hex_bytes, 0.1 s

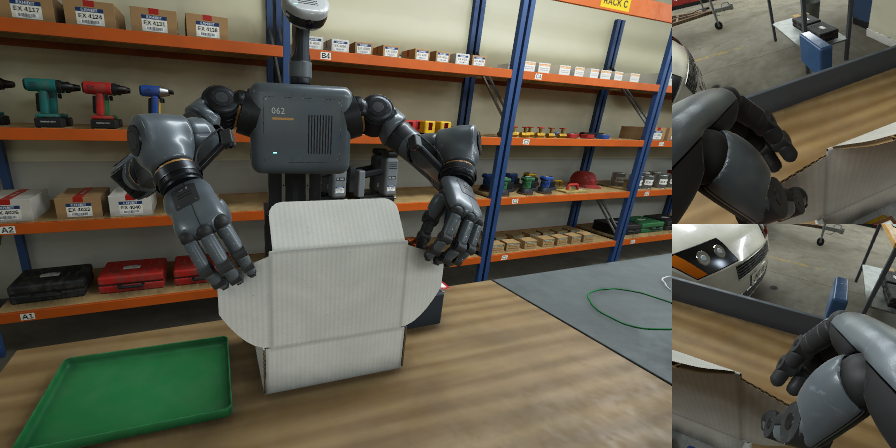R -125 210 476, 44 89 13, 30 -1 -95, 24, tips 17 26 123, 25 66 125, 6 68 124, -14 67 121. L 163 211 568, -45 88 -14, -27 1 96, 24, tips 17 -26 123, 25 -66 125, 6 -67 124, -14 -67 121. Base. Camera 439, 1 29 96, 100 -4 0

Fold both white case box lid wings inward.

7FF80183D8088007F4CD58078317F27FC7D37EF8007EB7FC800800800802804839800800800CB58007EF8067FF80C800800817800800800800800800800
